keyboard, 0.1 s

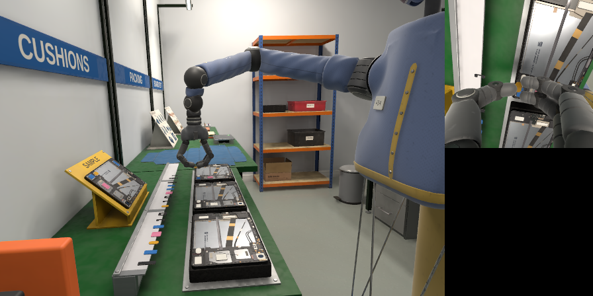R -118 287 1128, -1 100 0, 98 1 21, 5, tips 0 -15 159, 15 13 160, -15 13 160. Base. Camera 1163, -1 18 98, 100 3 0

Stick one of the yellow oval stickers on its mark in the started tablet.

> d3 e2 x2
